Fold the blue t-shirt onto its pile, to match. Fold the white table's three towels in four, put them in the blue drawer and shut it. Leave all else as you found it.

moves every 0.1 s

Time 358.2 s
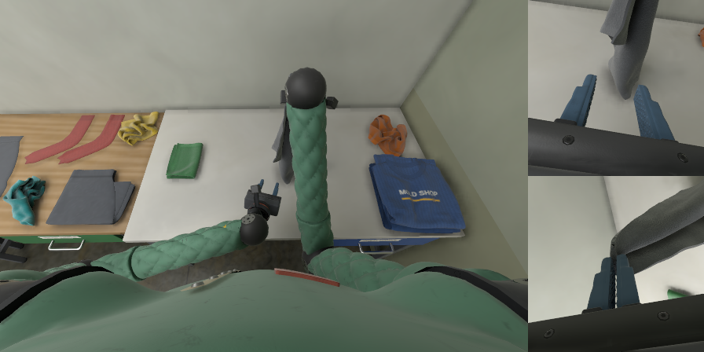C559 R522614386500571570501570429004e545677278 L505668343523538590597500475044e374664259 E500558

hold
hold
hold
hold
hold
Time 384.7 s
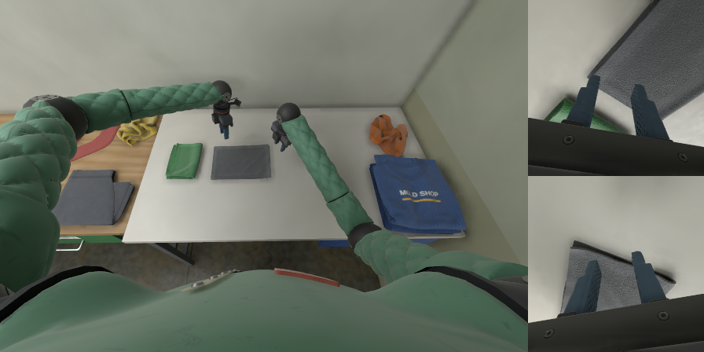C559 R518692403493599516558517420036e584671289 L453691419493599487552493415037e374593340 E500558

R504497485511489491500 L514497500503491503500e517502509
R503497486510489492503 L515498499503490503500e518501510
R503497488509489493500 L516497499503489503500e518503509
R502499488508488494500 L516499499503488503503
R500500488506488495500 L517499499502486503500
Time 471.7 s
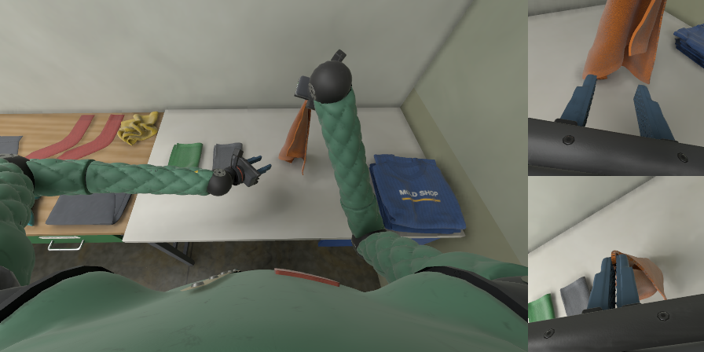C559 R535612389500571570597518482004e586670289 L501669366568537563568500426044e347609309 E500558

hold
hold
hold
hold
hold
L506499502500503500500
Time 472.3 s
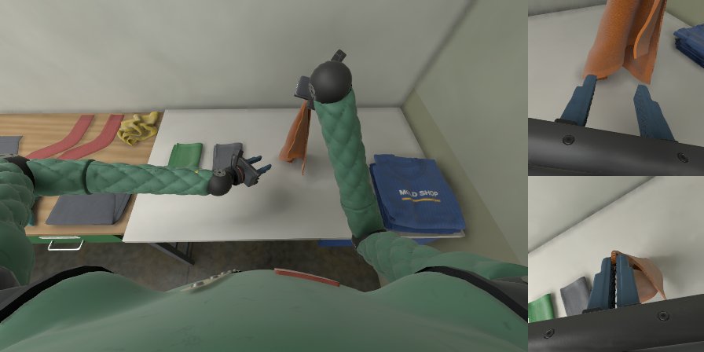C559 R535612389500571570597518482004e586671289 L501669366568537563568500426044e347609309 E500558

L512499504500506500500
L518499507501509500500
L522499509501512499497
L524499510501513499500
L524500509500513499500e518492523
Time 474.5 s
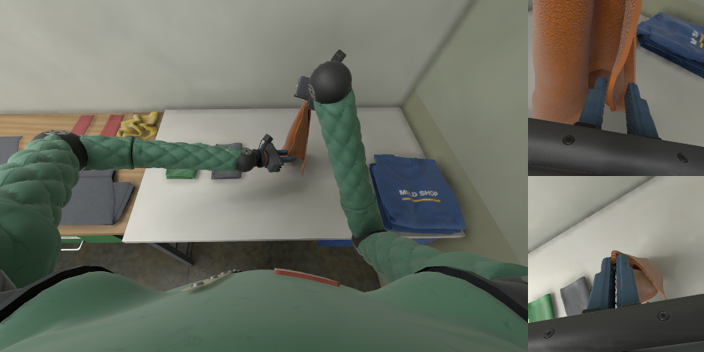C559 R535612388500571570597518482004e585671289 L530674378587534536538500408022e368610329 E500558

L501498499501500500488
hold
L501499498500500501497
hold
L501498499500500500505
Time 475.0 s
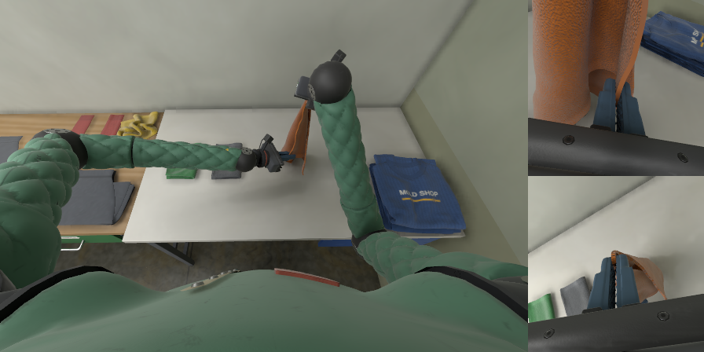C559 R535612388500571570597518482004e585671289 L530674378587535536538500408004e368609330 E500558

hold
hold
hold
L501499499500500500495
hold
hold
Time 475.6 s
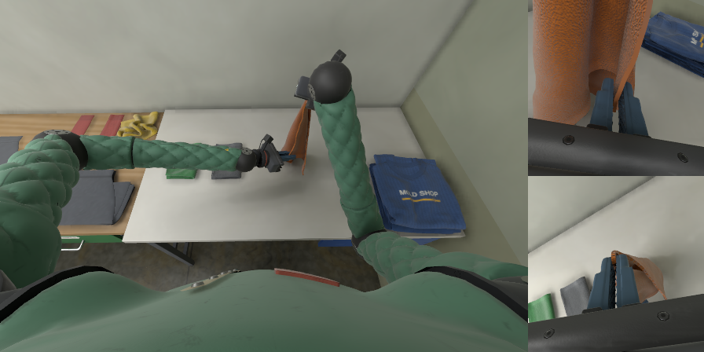C559 R535612388500571570597518482004e585671289 L530674378587534536538500408003e368610329 E500558

hold
hold
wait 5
R504497502499501503500 L496495502501500503500
R508494505498503506500 L491490506502500506500
R511491510497505510500 L486484512503499510500
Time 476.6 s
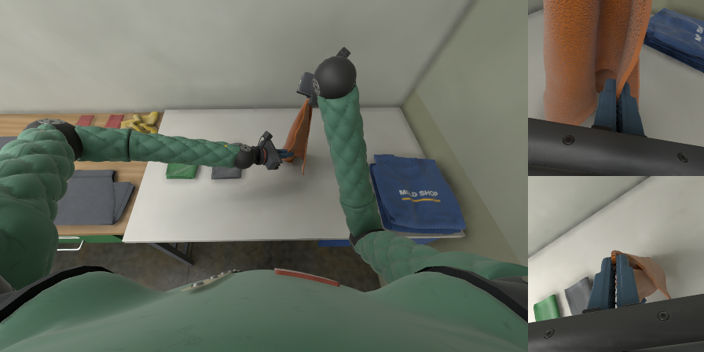C559 R537611390498573569595523479004e584670290 L527672380585538537538504408003e368604332 E500558

R513490513496506513500 L482480515504499513500e504437530
R514490514495506514500 L480477517504499515500e503434527
R514490513495506514500 L480477516504499516500e506438523
R514491513495507514500 L482476516504499515500e512435523
R513492513495507514500 L483473517504499515500
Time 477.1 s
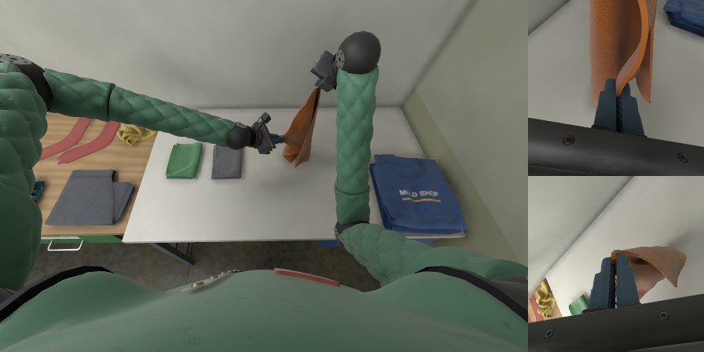C559 R544607398486577562583543465004e572669296 L517660389572556542537520409003e369572344 E500558

R513493513495507514500 L483473518504499515500
R512493513495507514500 L484474517504499515500
R511494513495507514500 L484473517505499515500
R510495513495507514500 L485472517505499515500
R510496513495507514500 L485470518505499515500e530435506
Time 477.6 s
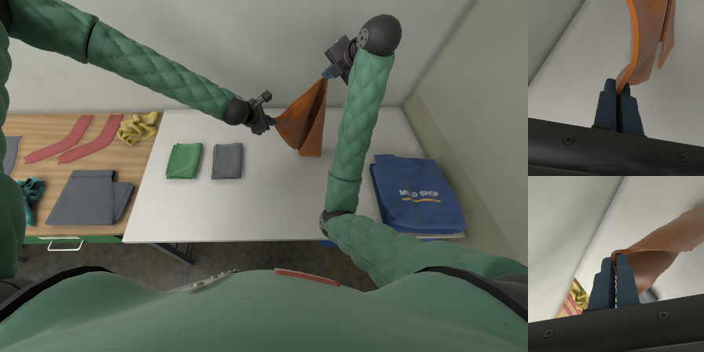C559 R549604406473578557565559451004e560665302 L507646398555569548531536412003e379534350 E500558

R510496512495507514500 L486470517504498515500e525446502
R509496512495507514500 L487470517504498515500e521458500
R507497513495507514500 L488470517504499515500e519464499
R506499513495507514500e492491512 L488469518505499515500e517469498
R506498513495507514500e506494510 L489469517505499515500e513475498
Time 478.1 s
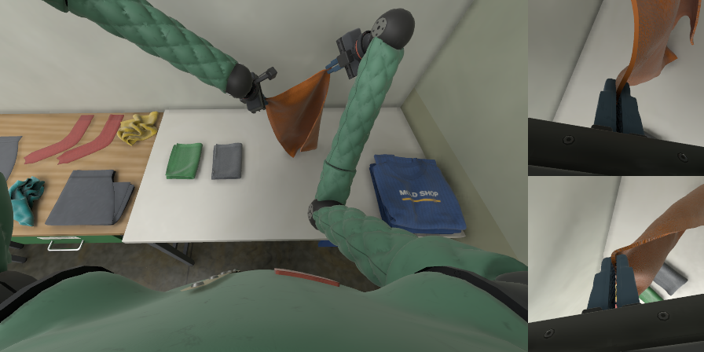C559 R552604413460575554542567438004e551661308 L500631408534577555522550416003e387510349 E500558

R506498512495507514500e512495509 L490468517504499515500e510482498
R505499512495506514500e511495507 L492468517504499514500e508488499
R504499512495506514500e510496506 L492467518505499514500e505495500
R502499512495507514500e510497505 L492467518505499515500e504501502
R501500512495507515500e510498504 L493467518505498515500e503506503
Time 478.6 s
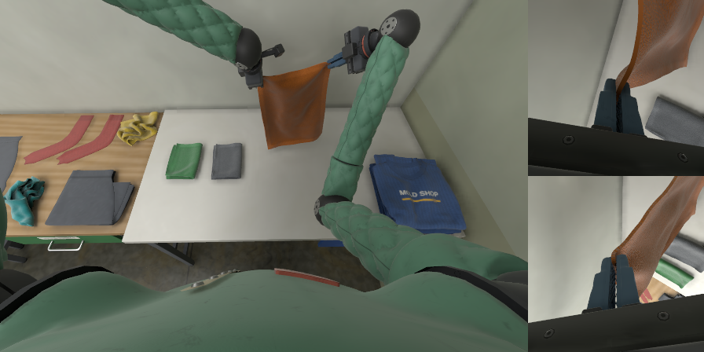C559 R553604420449568552516567428004e555660311 L495615418512579561509560420003e388503347 E500558

R500500512495507514500e510498503 L494467517504498514500e504508505
R500500510496506511500e508498503 L495473514504499511500e507503504
R500500506498504508500e506498502 L497480509503500508500
R500499502499502505500e503499502 L499489504502500505500
hold
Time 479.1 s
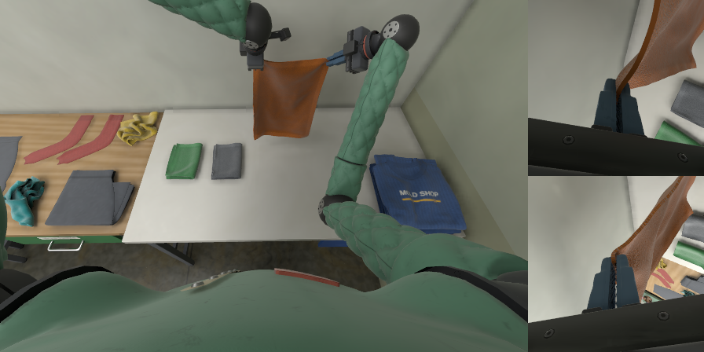C559 R553605424442563552500564423004e559660310 L493605424499577564500564423003e390501346 E500558

hold
hold
hold
hold
L500498499
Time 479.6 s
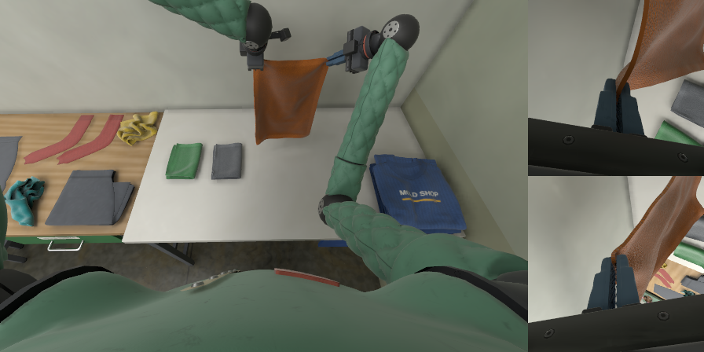C559 R553605424442563552500564423004e559660310 L493605424499577564500564423003e391501347 E500558

R499498498 L499498499
hold
hold
R500498499
hold
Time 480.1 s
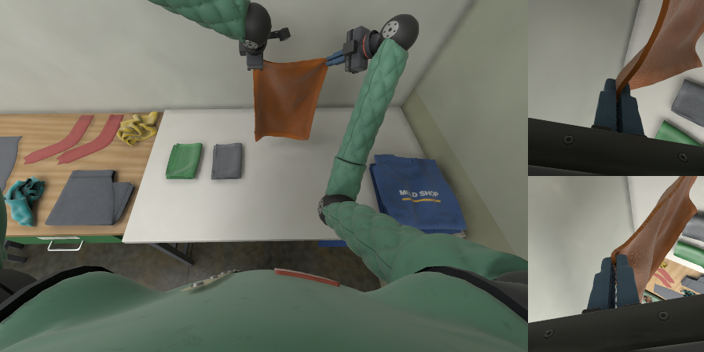C559 R553605424442563552500564424004e558660311 L493605424499577564500564423003e390501347 E500558

hold
hold
hold
hold
hold
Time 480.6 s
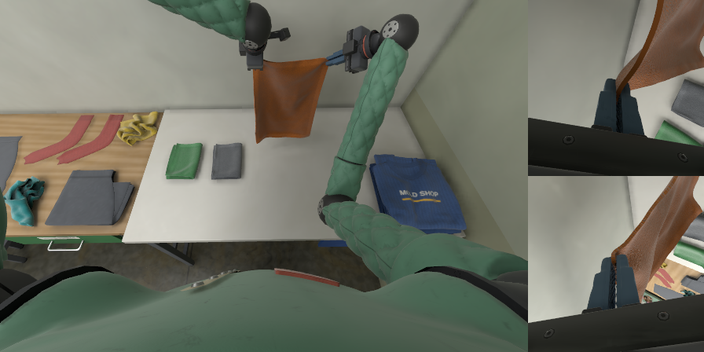C559 R553605424442563552501564423004e558660311 L493605424499577564500564423003e390501347 E500558

hold
hold
hold
hold
hold
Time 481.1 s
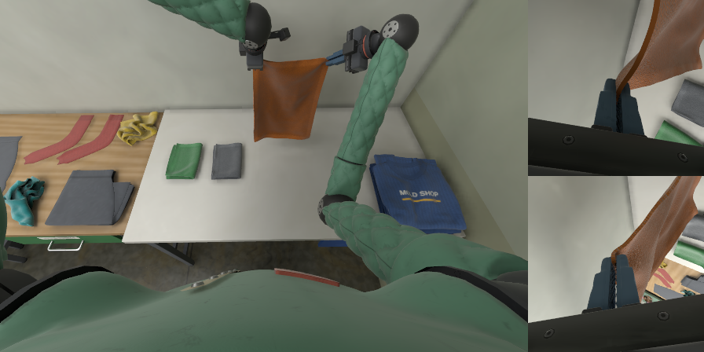C559 R553605424442563552501564423004e558660311 L493605424499577564500564423003e390501346 E500558

hold
hold
hold
hold
hold
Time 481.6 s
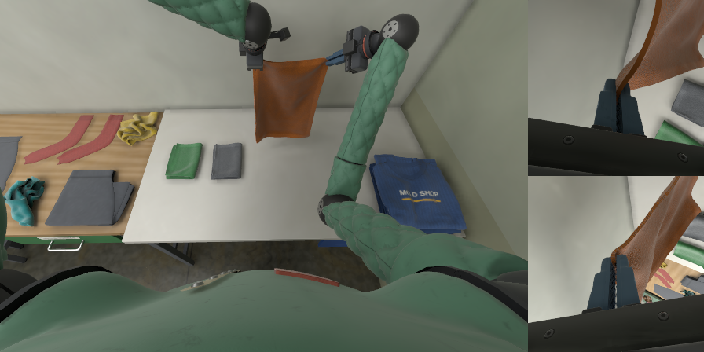C559 R553605424442563552501564423004e558660311 L493605424499577564500564423003e390501346 E500558

hold
hold
hold
hold
hold
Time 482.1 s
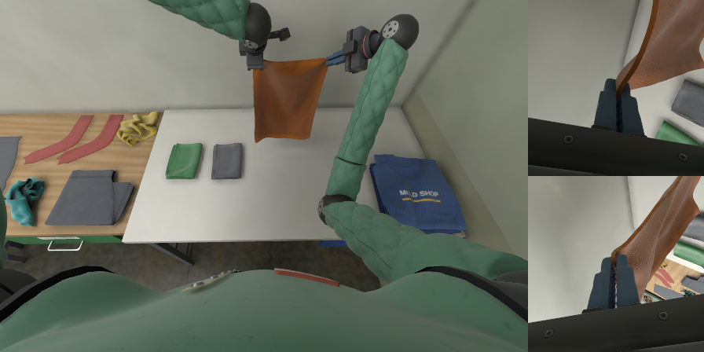C559 R553605424442563552501564423004e558660311 L493605424499577564500564423003e390501346 E500558

hold
hold
hold
hold
hold
hold
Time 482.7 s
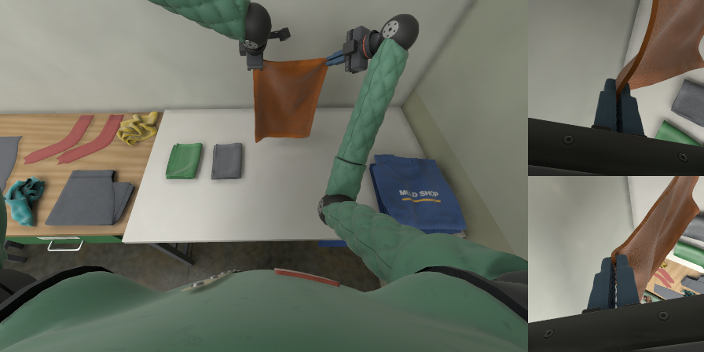C559 R553605424442563552501564423004e558660311 L493605424499577564500564423003e390501346 E500558

R502499506e515496505 L501499506
R504500516e527494508 L501500515
R508503526e524489513 L501504525
R509508532 L502508532
R507516528 L501516528
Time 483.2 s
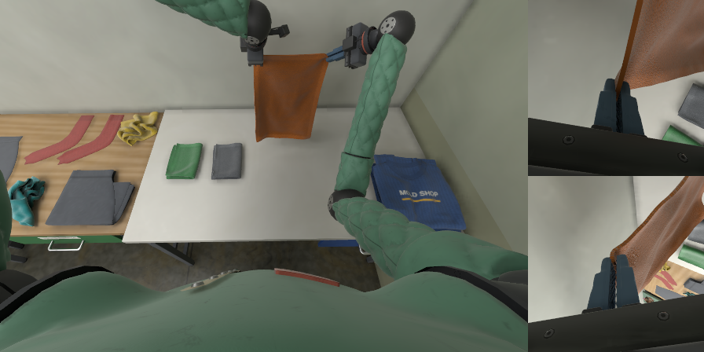C559 R555607435442563552501564423004e567657314 L493607434499577564500564423003e393504349 E500558

R505524518 L500524518501500499500
R502529501 L499529500
R500530485 L499530485e495540510
R500529476 L499530476e492540508
R500530473 L499530473
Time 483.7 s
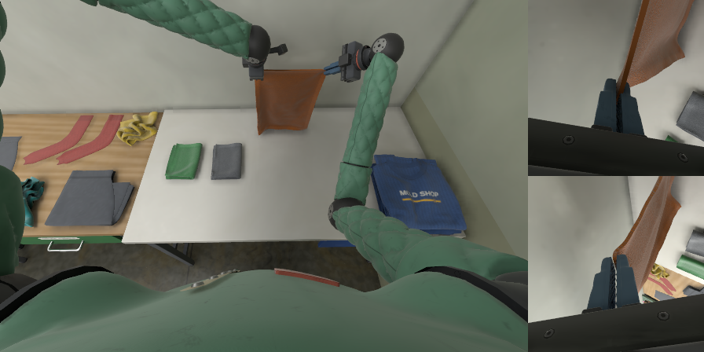C559 R556622434442563552500564423004e566663305 L493622433500577564501564423003e391518352 E500558

R500527471 L500527471
R501525469 L500526469
R501523467 L500524467e501518504
R500522466 L500522466e503516504
R500521465 L500520465
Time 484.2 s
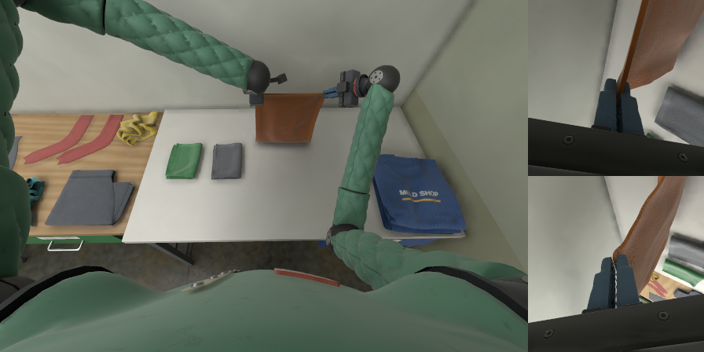C559 R557636419442562553500565424004e565673288 L493636418500576565501565424003e390526354 E500558

R500520465 L500520464
R500520466 L499521466
R500522466 L499523466e504520504
R500523467501500500500 L500523467501500500500e504520504
R501523468 L501522467e505521504
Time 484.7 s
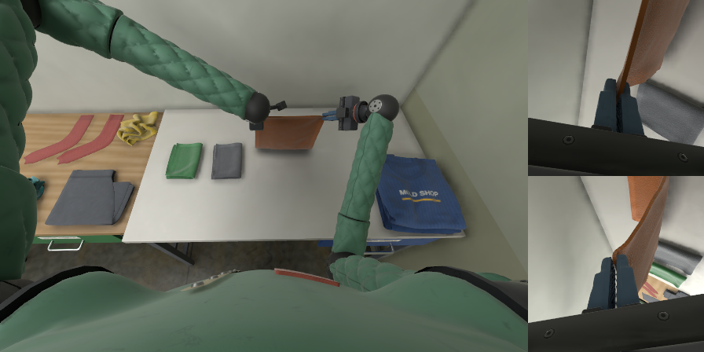C559 R557647402442562553500565424004e563680268 L493648401500576565501565424003e389535356 E500558

R501523467501500500500 L500523467501500501500e501530503
R501522468 L500522468502500501500e493542500
R500523467501500500500 L499523467
R499523466 L499524467
R500523467501500500500 L500523468502500500500
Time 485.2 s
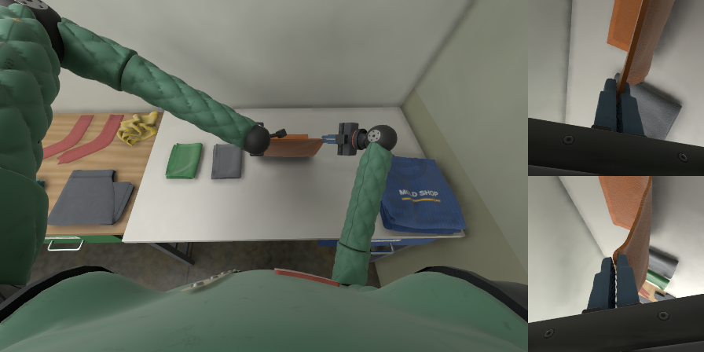C559 R557660385442561554500566425004e560685246 L493660384500575566501566425003e388552356 E500558

R501523469502500500500 L501524468
R501524469 L501524469502500500500e503532499
R501524469502500500500 L500524469e495543493
R500525469 L499525468502500500500e496545492
R500525469502500500500 L499525469503500500500
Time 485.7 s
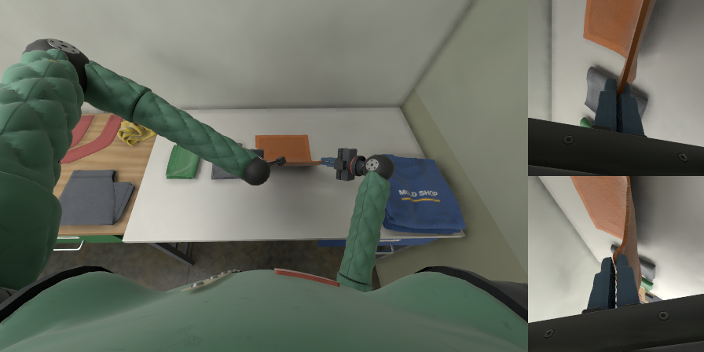C559 R557674369442560556500569427004e557685224 L493674368499573568501568427003e388571355 E500558

R500525469 L500524470
R501525468502500500500e506494460 L501525469502500500500e501538491
R501524468502500500500e518492458 L501524468502500500500e496545485
R501523467502500500500e514492459 L500524467502500500500
R500522467502500500500e501491464 L500522467503500500500
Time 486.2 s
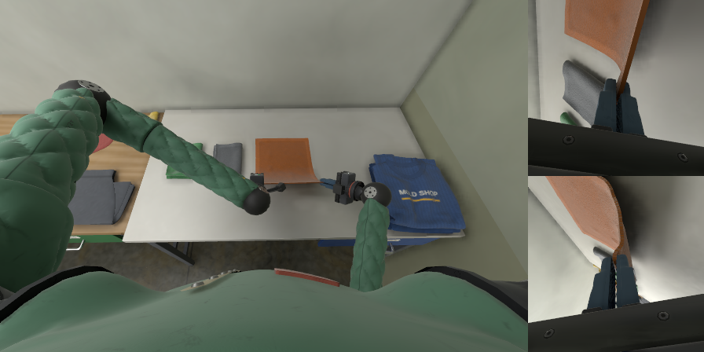C559 R557687353443558558501571429004e560682201 L494687353500571571501571429003e389591351 E500558

R500522467503500501500e494490466 L500522467503500500500e502538486
R500522467503500500500e493489467 L499521467503500500500e495544478
R500521467502500500500e493489468 L499521467e497540479
R500516473502500500500e495490475 L499516473502500500500e497533481
R501511481e497493484 L500511481502500500500e493528481
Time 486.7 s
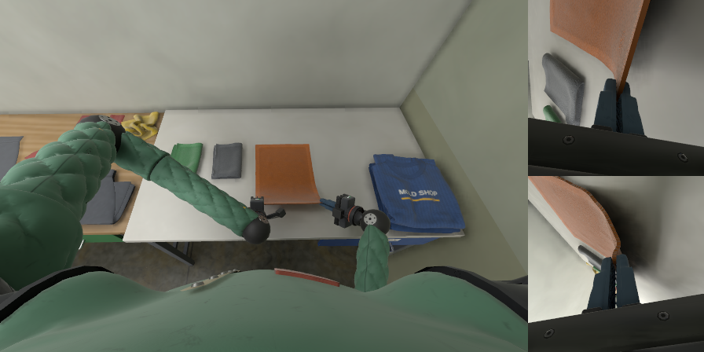C558 R558698338442555560500574433004e557675183 L494698337500568574501574432003e389611342 E500558

R501506489 L500506489e493518486
Le497506495
hold
hold
hold
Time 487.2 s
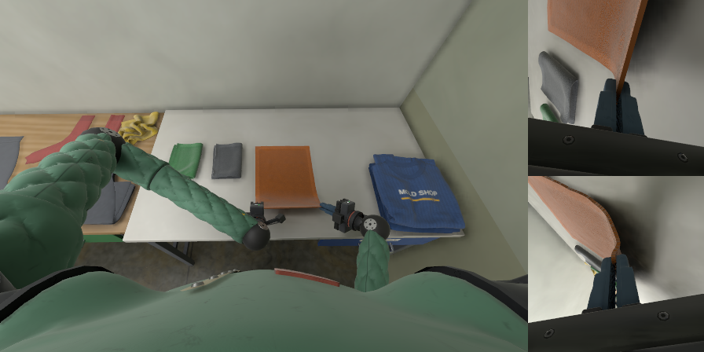C558 R558700335442555560500574433004e556674180 L494700335500567574501574433003e388616339 E500558

hold
hold
R500494504499500500500 L500494504498500501500
R500489510496500500500 L500489510496500501500
R500484517493500500500 L500483517493500500500
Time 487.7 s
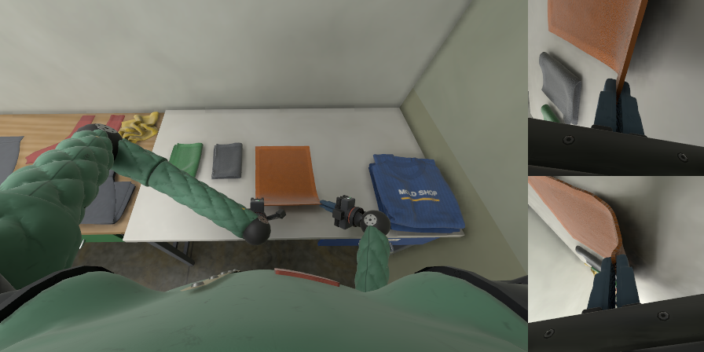C558 R557697338442557558500571430004e557676184 L494698338499570571501571430003e387614340 E500558

R500481522491500500500 L500480520491500500500
R499478525490500500500 L500478523490501500500
R499478525490500500500 L500478524490501500500e488468510
R500479524490500500500 L499479524490500500500
R500480524490500500500 L500479523490500501500
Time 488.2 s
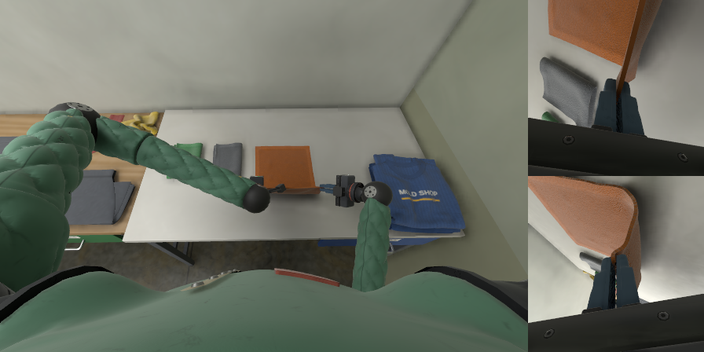C559 R557687351442567547500557418004e563682203 L494687350500582558501558418003e380600343 E500558

R500479524490500500500 L500479523489500501500
R499479524490500500500e509507553 L500479523489500500500
R500478524490499500500e508505555 L499478523490500500500
R499478524490499500500 L499478523490500500500
R499480524489500500500 L500480523489500500500
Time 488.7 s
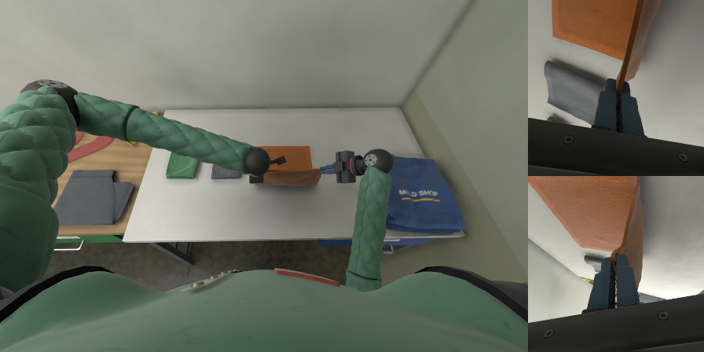C559 R556677364442574533501541409004e568685228 L493677362499591541500541409003e376586345 E500558

R499481526489500500500e523498554 L500481525489500500500e498476506
R499484528489500500500e542494552 L500484526489500500500e500478506
R500488528489500500500e552489549 L500489527488500500500e502484505
R501495528488500500500e552485548 L500496528488500500500e504491505
R500503528488500500500e549482545 L500503527488500500500e507496505
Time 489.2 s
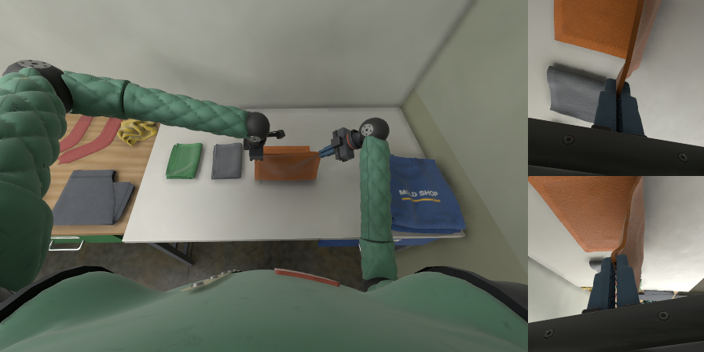C559 R555672379443580516501521402004e587681252 L493672377499598521500521402003e375577348 E500558

R499510528488500500500e546480543 L499509527488500500500
R499514527489500500500e539480540 L499514526489500500500
R499517525490500500500e521484537 L499518524490500500500
R499519524491500500500e515485536 L499519522490500500500
R498520523491500500500e513484534 L498520521491500500500
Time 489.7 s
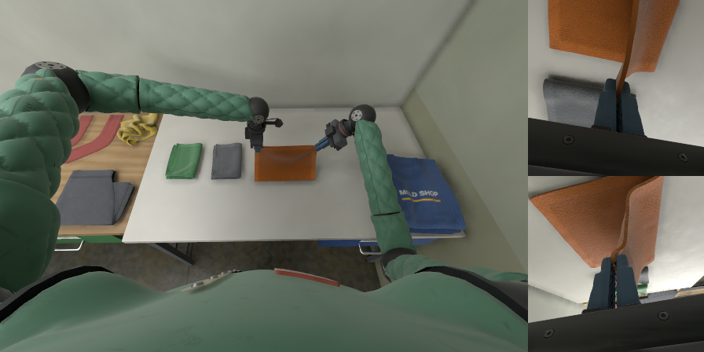C559 R555681393443582500502501400004e604672270 L492681390499600501500501400003e381579349 E500558

R499521522491501500500e506486535 L499521521491500500500
R499521522491500500500e494489535 L499521521491499500500
R499521522491500500500e487490536 L498521521490499500500
R498520523491500500500e486488537 L498521521491500500500
R498521522491500500500 L498521521492500500500
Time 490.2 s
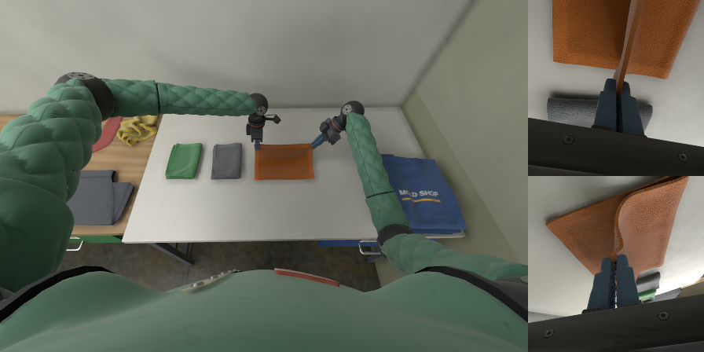C559 R554693405443581486502484401004e603667286 L492693401499599484501484401003e390586351 E500558

R499521521491500500500 L499522520492500500500
R498522519492500499500 L499523519492500500500
R498523519492501499500 L499524518491500500500
R499523518492501500500 L499523516492500500500
R499519515494500500500 L499519514494500500500
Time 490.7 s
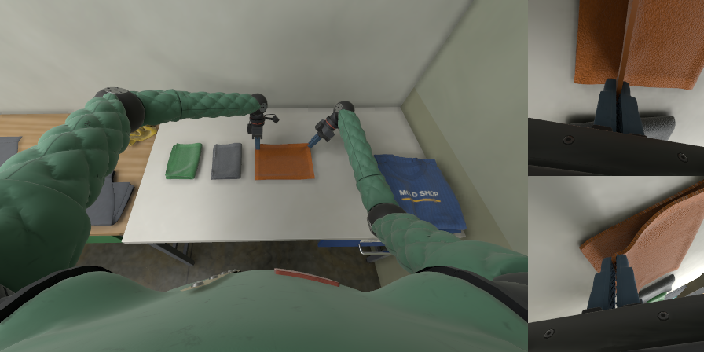C559 R554706415442577474501468405004e596660301 L491706411500595469501469405003e404597352 E500558

R499513509496500499500 L499513509496500500500
R499506504498500499500 L499506504
hold
hold
hold
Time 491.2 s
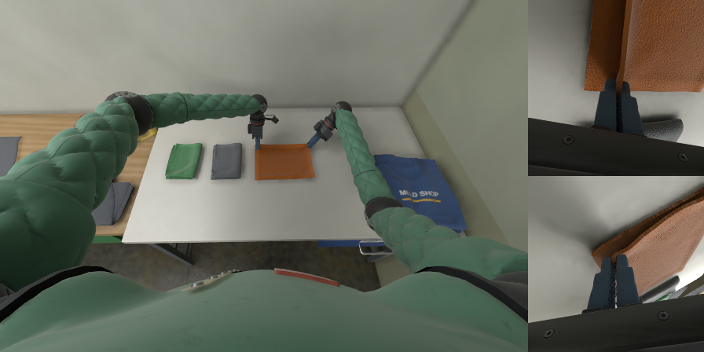C559 R554709417443577472501466406004e594658305 L491709413500594466501466406003e409600352 E500558

hold
hold
R499499500
L499499500
hold
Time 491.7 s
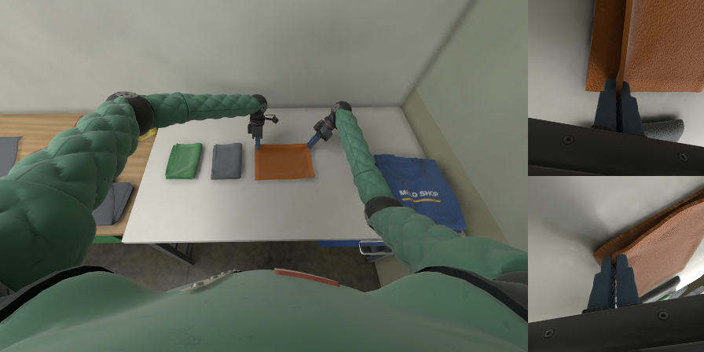C559 R554709417443577472501466406004e594658305 L491709414500594466501466406003e409600352 E500558

R499498499 L499498499
R499498499
hold
R499498499500500500509 L499498499500500500510
hold
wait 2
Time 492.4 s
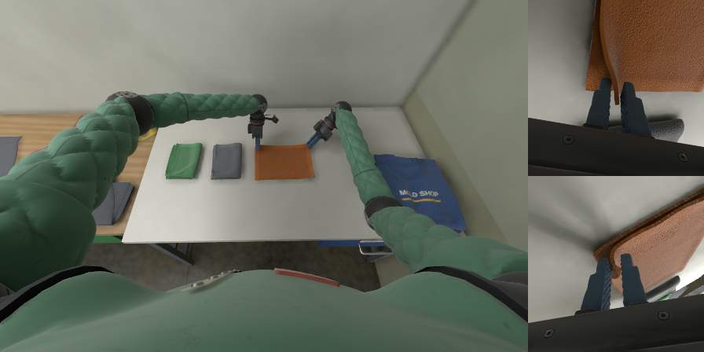C559 R554709417443577472501466406013e594658306 L491709414499594466501466406013e409600352 E500558

R499498499500500500511 L499498498500500500511
hold
L499499499
hold
hold
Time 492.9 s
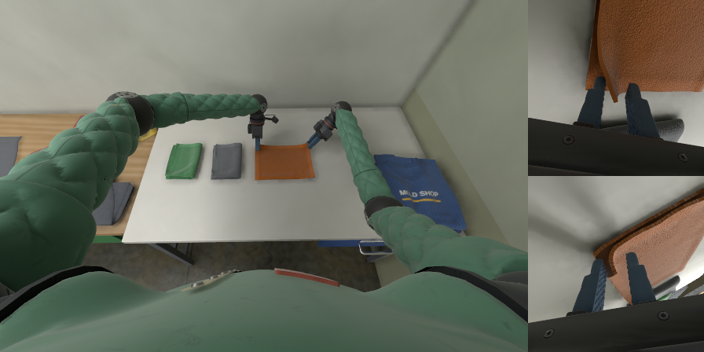C559 R554709418443577471501466406024e594658306 L491709414499594466501466406024e409600352 E500558

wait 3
R499498498 L499497498
R499497497
hold
R499498499
hold
L499498499500500500503
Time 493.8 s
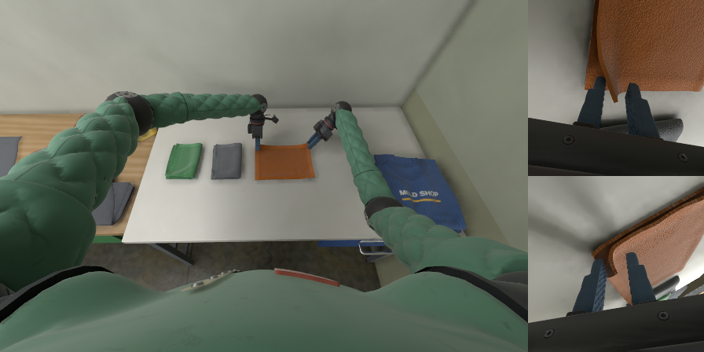C559 R554709417443577471501466406024e594658306 L491709413499594466501466406024e409600352 E500558

R501493503502500500500 L499493503501500499500e510499503
R504485508504500500504 L499486509503500499500
R508479511507499498500 L498480512506498500500
R510479510510496496505 L498479511507496501500
R510481505512493494500 L499480507506494502500
